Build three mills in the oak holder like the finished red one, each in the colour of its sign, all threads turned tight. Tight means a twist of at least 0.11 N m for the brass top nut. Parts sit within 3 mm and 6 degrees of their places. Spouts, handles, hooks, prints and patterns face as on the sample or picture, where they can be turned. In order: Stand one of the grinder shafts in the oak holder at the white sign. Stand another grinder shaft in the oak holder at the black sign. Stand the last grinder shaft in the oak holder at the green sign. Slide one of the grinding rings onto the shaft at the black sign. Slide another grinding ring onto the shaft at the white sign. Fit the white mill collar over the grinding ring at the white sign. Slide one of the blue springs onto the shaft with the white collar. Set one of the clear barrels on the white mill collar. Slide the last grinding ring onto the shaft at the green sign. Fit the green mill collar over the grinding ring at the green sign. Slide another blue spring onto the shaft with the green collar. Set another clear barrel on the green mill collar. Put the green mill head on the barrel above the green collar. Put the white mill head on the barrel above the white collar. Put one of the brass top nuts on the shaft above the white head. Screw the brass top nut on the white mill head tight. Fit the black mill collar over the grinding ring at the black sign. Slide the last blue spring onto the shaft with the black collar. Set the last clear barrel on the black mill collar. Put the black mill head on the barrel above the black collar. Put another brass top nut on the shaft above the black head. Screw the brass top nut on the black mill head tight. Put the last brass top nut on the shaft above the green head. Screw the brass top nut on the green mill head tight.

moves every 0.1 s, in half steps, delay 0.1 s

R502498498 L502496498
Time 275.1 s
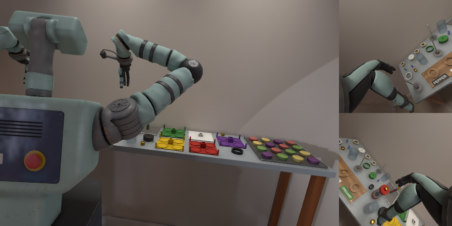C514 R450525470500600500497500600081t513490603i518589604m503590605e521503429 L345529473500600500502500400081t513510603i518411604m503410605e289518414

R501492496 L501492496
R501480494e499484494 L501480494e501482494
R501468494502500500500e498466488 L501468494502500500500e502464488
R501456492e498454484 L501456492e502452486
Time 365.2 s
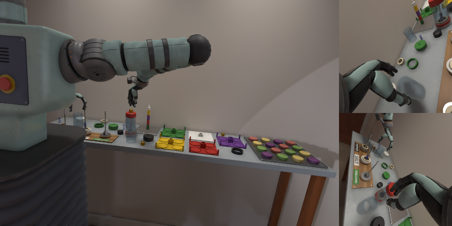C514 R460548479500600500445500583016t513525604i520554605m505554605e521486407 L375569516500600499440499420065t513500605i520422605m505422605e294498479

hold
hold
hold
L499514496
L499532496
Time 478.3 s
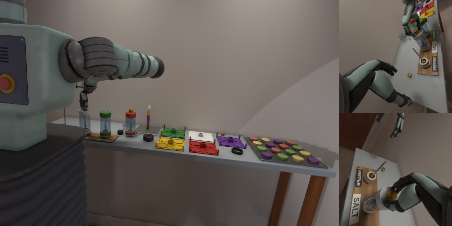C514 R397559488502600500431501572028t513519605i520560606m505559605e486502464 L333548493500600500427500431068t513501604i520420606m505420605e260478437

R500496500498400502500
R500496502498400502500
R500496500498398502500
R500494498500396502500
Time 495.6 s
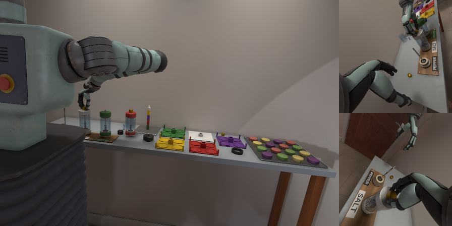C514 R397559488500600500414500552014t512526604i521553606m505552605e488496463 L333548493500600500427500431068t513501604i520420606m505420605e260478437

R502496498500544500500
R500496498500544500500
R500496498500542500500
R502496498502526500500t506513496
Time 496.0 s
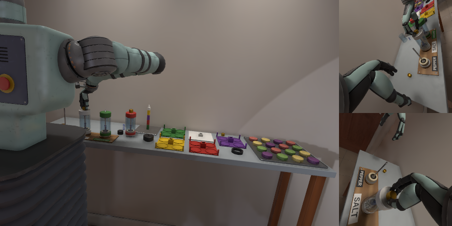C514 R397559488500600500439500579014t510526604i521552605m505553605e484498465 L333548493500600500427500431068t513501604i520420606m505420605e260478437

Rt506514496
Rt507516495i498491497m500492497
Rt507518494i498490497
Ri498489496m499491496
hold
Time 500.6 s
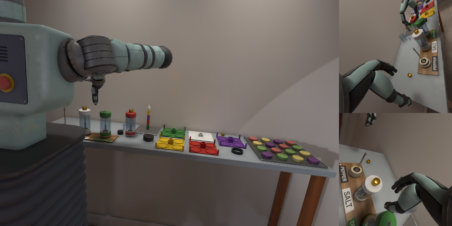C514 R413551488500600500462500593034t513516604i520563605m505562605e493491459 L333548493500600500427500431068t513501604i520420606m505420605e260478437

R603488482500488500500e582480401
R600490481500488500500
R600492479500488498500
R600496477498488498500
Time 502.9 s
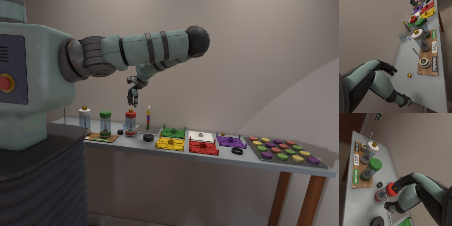C514 R461548479501600500445500583034t513516604i520563605m505562605e521480408 L334549493501600500427500431068t513501604i520420606m505420605e262478437

B500460500
B500452500
B500445500
B500440500
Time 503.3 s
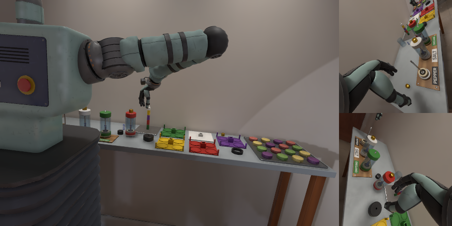C514 R481548477500600500445500583034t513516604i520563605m505562605e544480405 L354548491500600500427500431068t513501604i520420606m505420605e285478435

B500436500
B500434500
B500434500
B500435500
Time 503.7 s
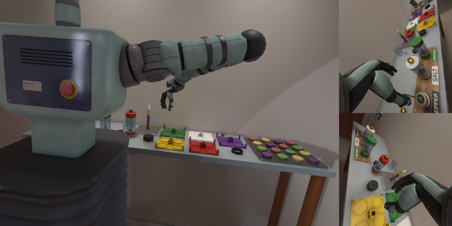C514 R505548474500600500445500583034t513516604i520563605m505562605e565480403 L379548488500600500427500431068t513501604i520420606m505420605e306478432

B500437500
B501441500
B501448500
B500455500
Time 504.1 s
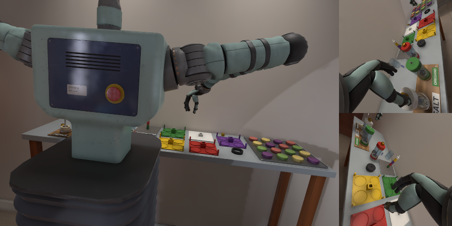C514 R537548471500600500445500583034t513516604i520563605m505562605e598480400 L410548485500600500427500431068t513501604i520420606m505420605e339478428

B499464500
B500473500
B500483500
hold
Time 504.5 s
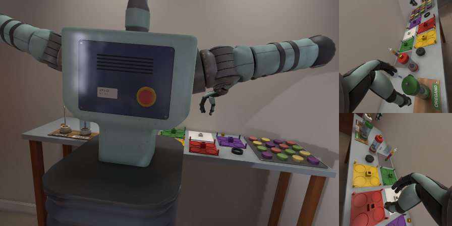C514 R551548469500600500445500583034t513516604i520563605m505562605e609480399 L424548483500600500427500431068t513501604i520420606m505420605e350478427

hold
hold
hold
hold
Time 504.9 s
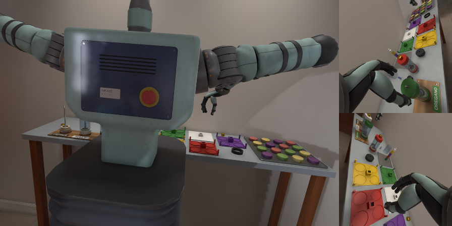C514 R551548469500600500445500583034t513516604i520563605m505562605e611480399 L424549483500600500427500431068t513501604i520420606m505420605e352478427

hold
hold
hold
hold
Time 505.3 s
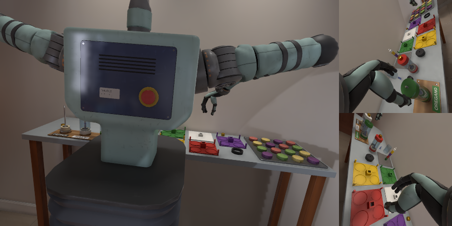C514 R552548469500600500445500583034t513516604i520563605m505562605e611480398 L425548483500600500427500431068t513501604i520420606m505420605e352478427

hold
R508502499500506502500t500494500i500506500m500506500
R522510497501514504500t500488500i500511500m500512500
R536520497501524508500t500484500i500516500m500516500
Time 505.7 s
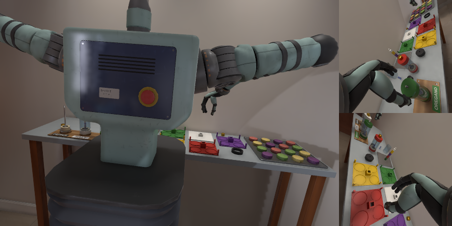C514 R552549469500600500446500584035t513515604i520564605m505563605e611480398 L424548483500600500427500431068t513501604i520420606m505420605e352478427

R544528498501530510500t500487500
R550532497500534512500m500507500
R550532497500536512500
R552532499502536512500
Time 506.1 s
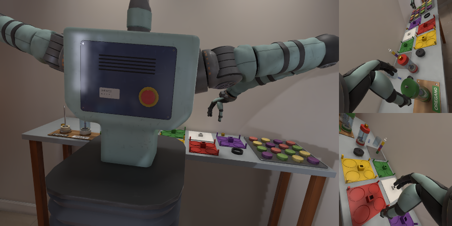C514 R562556469491600501469496595067t513499604i520579605m506579605e611480392 L425548483500600500427500431068t513501604i520420606m505420605e352478427

R550532497502536512500
R550534497501536510500
R550534497501536510500
R550534499500536512500
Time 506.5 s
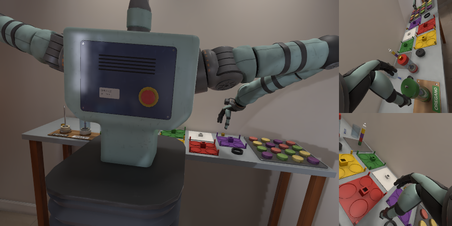C514 R572563469484599505493494600068t513499604i520580605m506579605e612481390 L424548483500600500427500431068t513501604i520420606m505420605e352478427

R548536500500536512500
R548536498502536512500
R546536498502536512500
R544538498501538510500
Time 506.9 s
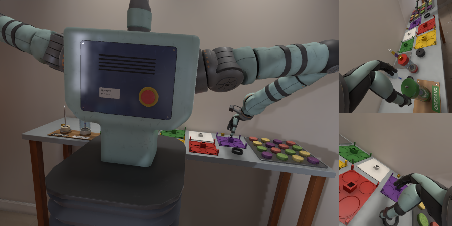C514 R583571469476597510520495598068t513499604i520580605m506579605e612484389 L425548483500600500427500431068t513501604i520420606m505420605e352478427

R544540498499538510500
R540542497500536512500
R532542498501532510500
R522534497501526508500
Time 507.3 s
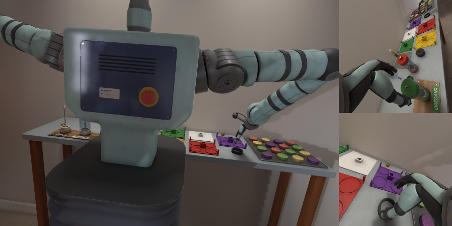C514 R593582469471594518550499587068t513499604i520580605m506579605e614492391 L425548483500600500427500431068t513501604i520420606m505420605e352478427

R510524497501518506500
R504510497500510502500
hold
hold
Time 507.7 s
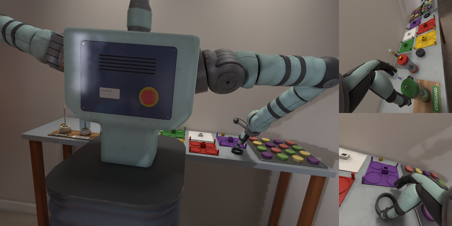C514 R595587469470593522559500581068t513499604i520580605m506579605e614495391 L425548483500600500427500431068t513501604i520420606m505420605e352478427

hold
hold
R495510495
R491524491
R493530491
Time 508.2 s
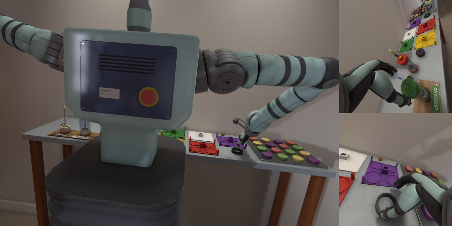C514 R595589469470593522559500581068t513499604i520580605m506579605e614497392 L425548483500600500427500431068t513501604i520420606m505420605e352478427

R495528495e499524510
R497518496e499512510
hold
R499500496
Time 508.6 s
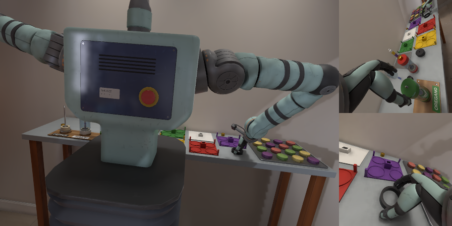C514 R594594468470593522559500581068t513499604i520580605m506579605e614500393 L425548483500600500427500431068t513501604i520420606m505420605e352478427

Rt500503500i500496500m499497500
Rt500505500i500494500m499495500
Rt500505500
Rt500505500i500494500m499495500
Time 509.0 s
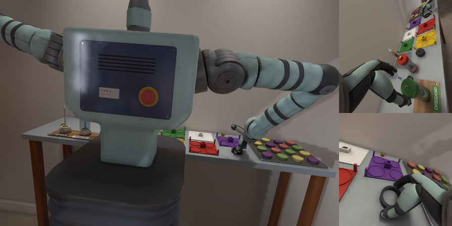C514 R594594468470593522559500581064t513501604i520576605m506579605e614500393 L424548483500600500427500431068t513501604i520420606m505420605e352478427

Rt500505500i500494500m499494500
Rt500505500i500494500
Rt500505500i500495500m499495500
Rt500499500i501500500m500495501
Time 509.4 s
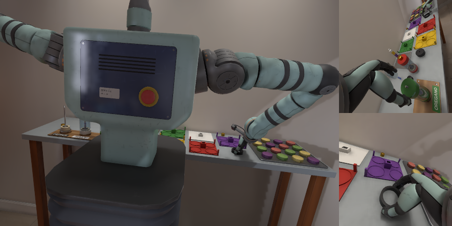C514 R594594468470593522559500581055t513505604i520570605m506576605e614500393 L424548483500600500427500431068t513501604i520420606m505420605e352478427

Rm500495501
Rm500495501
Rt500501500m499495500
Rt500501500i499500500m499495500
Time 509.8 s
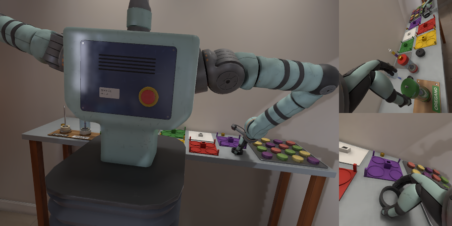C514 R594594468470593522559499581055t512504604i521571605m506573605e614500393 L424548483500600500427500431068t513501604i520420606m505420605e352478427

Rm499495500
Rm499495500
hold
Rm500495500
hold
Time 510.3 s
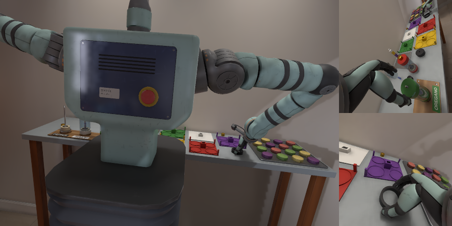C514 R594594468470593522559499581053t512505604i520571605m506570605e614500393 L424548483500600500427500431068t513501604i520420606m505420605e352478427

Rt500504500i500498500m500499500
Rt501509500i500496500m499497500
hold
Ri500496500m499496500
Rt500507500
hold
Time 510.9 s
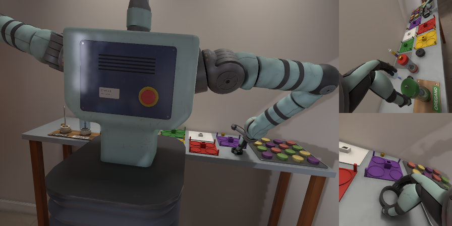C514 R594594468470593522559500581051t513507604i520570605m506570605e614500393 L424548483500600500427500431068t513501604i520420606m505420605e352478427

hold
R500486498
R496470499500498500500
R478450499500488500500
R460434499500476500500
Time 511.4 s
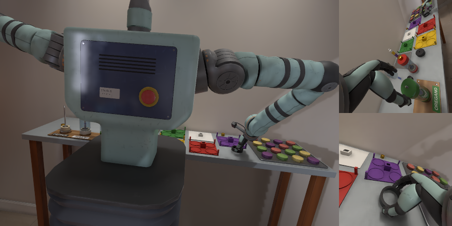C514 R593590468470593522558500582051t512506604i520570605m505570605e614498392 L425548483500600500427500431068t513501604i520420606m505420605e352478427

R441424500500468500500
R430422501500466502500
R424422502500464502500
R423424500500464502500
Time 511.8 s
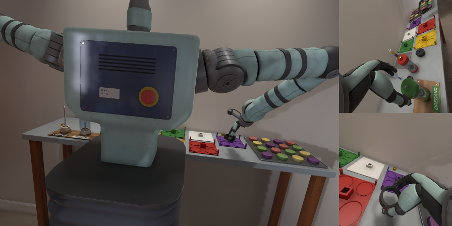C514 R580574468466593514537500593051t512506604i520570605m505570605e613488390 L424548483500600500427500431068t513501604i520420606m505420605e352478427

R421424500500464502500
R421424500500464500500
R421428500500464500500
R426434502498466502500
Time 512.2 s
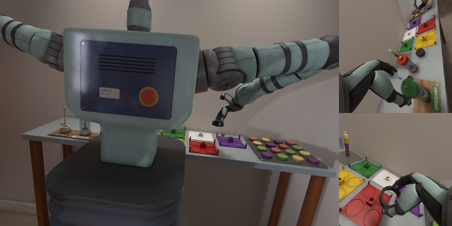C514 R561556468464593503508500600051t512506604i520570605m505570605e612480390 L425548483500600500427500431068t513501604i520420606m505420605e352478427

R444448501498474502500
R462464499500484502500
R480482499500492502500
R494494497
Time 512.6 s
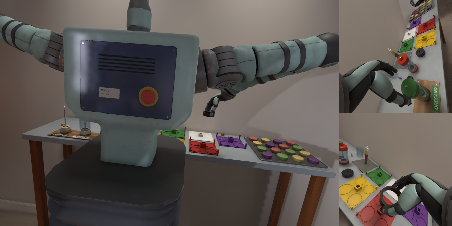C514 R552548469463593498494500600051t512506604i520570605m505570605e611480392 L424548483500600500427500431068t513501604i520420606m505420605e352478427

hold
hold
hold
B500505500
B500515500
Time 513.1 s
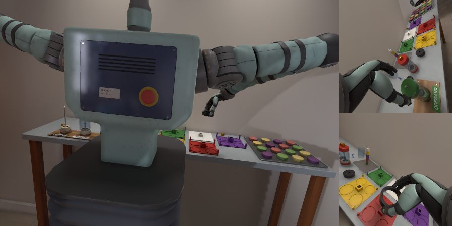C514 R552548468462593497494500600051t512506604i520570605m505570605e611480392 L424548483500600500427500431068t513501604i520420606m505420605e351478427

B500526500
R486492500 B500535500
B500544500
B500552500
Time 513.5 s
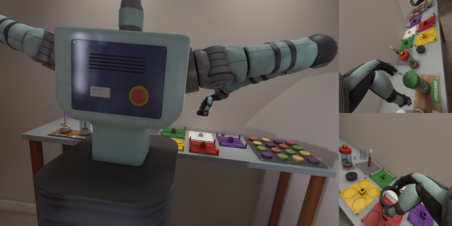C514 R540548470462593497494500600051t512506604i520570605m505570605e596480394 L413548484500600500427500431068t513501604i520420606m505420605e336478428

B500557500
B500561500
B499565500
R500498498 B499567500
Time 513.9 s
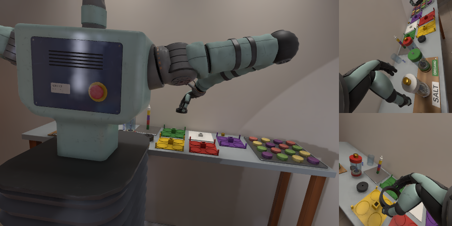C514 R517548472462593497494500600051t512506604i520570605m505570605e577480396 L390548487500600500427500431068t513501604i520420606m505420605e317478431

B500566500
B500564500
B500560500
B500554500
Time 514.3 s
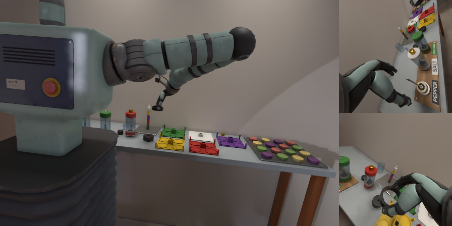C514 R488548475463593497494500600051t512506604i520570605m505570605e548480399 L360548490500600500427500431068t513501604i520420606m505420605e288478434

B500547500
B500539500
B500530500
B500520500
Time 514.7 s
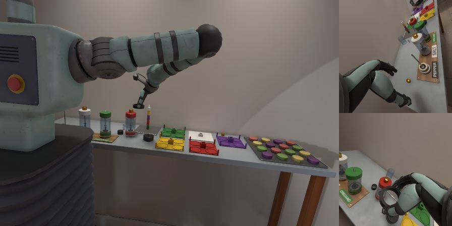C514 R464548478463593497494500600051t512506604i520570605m505570605e524480401 L337549493500600500427500431068t513501604i520420606m505420605e264478437

B500509500
hold
hold
hold
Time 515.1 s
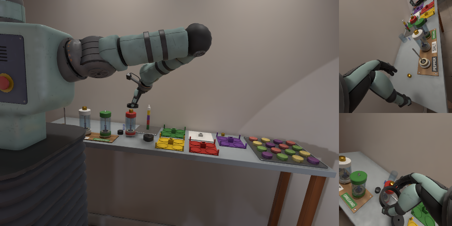C514 R461548479463593497494500600051t512506604i520570605m505570605e521480402 L334548493500600500427500431068t513501604i520420606m505420605e262478437

hold
hold
R495482505
R493472511
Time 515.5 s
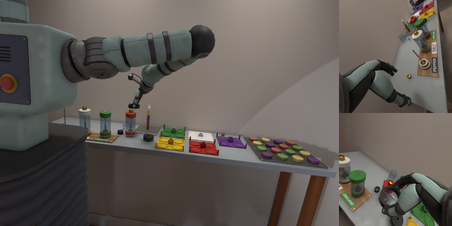C514 R462548478462593497494500600051t512506604i520570605m505570605e521480402 L335548493500600500427500431068t513501604i520420606m505420605e262478437

R478474515500502500500
R454480516500504500500
R424486520500506500500
R402490523502506500500
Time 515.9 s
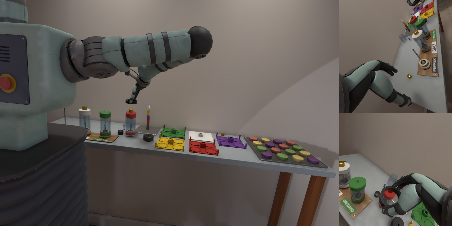C514 R454543482463593498496501600051t512506604i520570605m505570605e521482412 L335548493500600500427500431068t513501604i520420606m505420605e262478437

R394494522502508500500
R391496518500508500500
R393498516500508502500e447532618
R395500514502508502500
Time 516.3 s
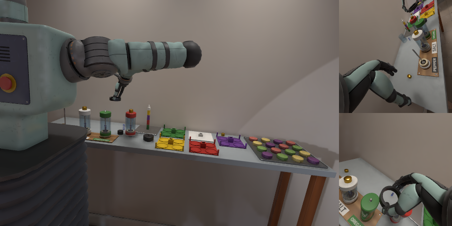C514 R431543488463593500501501600051t512506604i520570605m505570605e513491437 L335548493500600500427500431068t513501604i520420606m505420605e262478437

R394504510502508500500
R392506508500508500500
R392508508500508500500
R394508506500506502500
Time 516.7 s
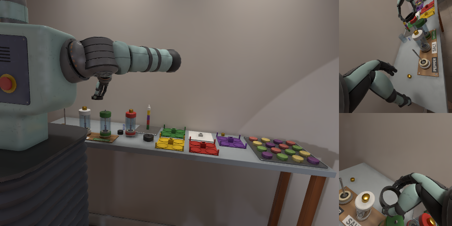C514 R410544490463593502507500600051t512506604i520570605m505570605e499495455 L335548493500600500427500431068t513501604i520420606m505420605e262478437

R394510504502506502500
R395514500502508500500e382512554
R399520497500508500500e386512541
R409524496500506502500e401516527
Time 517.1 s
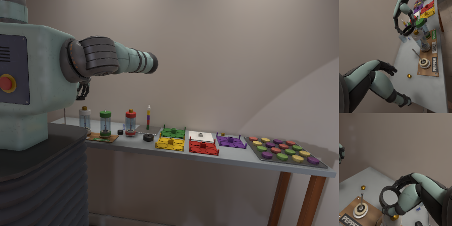C514 R386547492464593505512500599051t512506604i520570605m505570605e474498470 L334548493500600500427500431068t513501604i520420606m505420605e262478437

R434526492500504502500e427522514
R462524491500504502500
R487514492
hold
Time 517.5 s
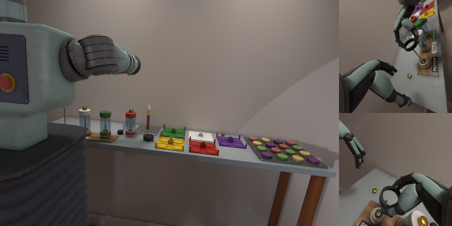C514 R371553491463593506516500599051t512506604i520570605m505570605e457502474 L334548493500600500427500431068t513501604i520420606m505420605e262478437

hold
hold
hold
hold
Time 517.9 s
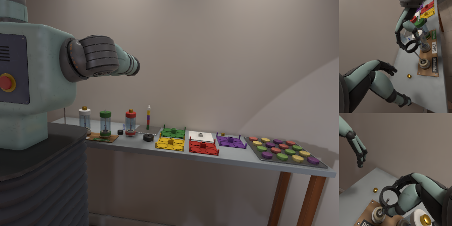C514 R371554491463593506516500599051t512506604i520570605m505570605e456503474 L334548493500600500427500431068t513501604i520420606m505420605e262478437

hold
R504496499
hold
hold
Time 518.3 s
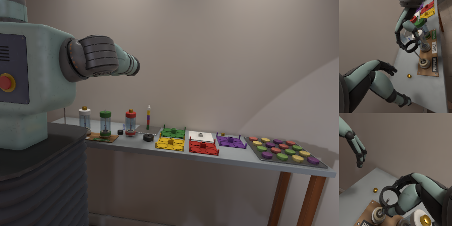C514 R371554491463593506516500599051t512506604i520570605m505570605e457503474 L334548493500600500427500431068t513501604i520420606m505420605e262478437

hold
R502514498502500498500
R500534500503500496500
R500556500
